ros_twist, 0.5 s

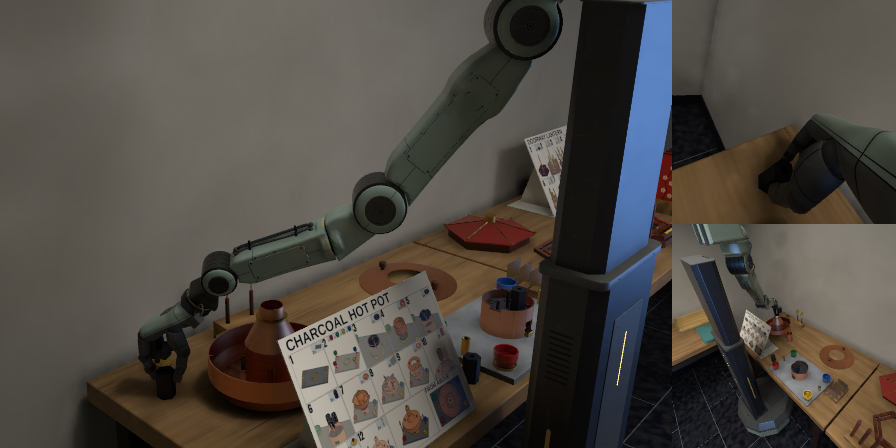R 585 433 52, 0 0 -100, 88 48 0, 17, tips 19 29 149, 20 77 150, 8 53 85, -14 48 74. Base. Camera -568 1226 872, 62 -71 -34, -75 -66 2

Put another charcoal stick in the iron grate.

twist: {linear: {x: -0.003, y: -0.019, z: 0.118}, angular: {x: 0.00, y: 0.00, z: 0.05}}
gripper: {position: 0.002}
thumb: {thumb_x: 0.000, thumb_y: 0.000, thumb_z: 0.000}
index: {index_x: 0.000, index_y: 0.000, index_z: 0.000}
middle: {middle_x: 0.000, middle_y: 0.000, middle_z: -0.009}
ring: {ring_x: 0.000, ring_y: 0.003, ring_z: -0.011}
cmd_vel: {linear: {x: 0.000, y: 0.000}, angular: {z: 0.000}}
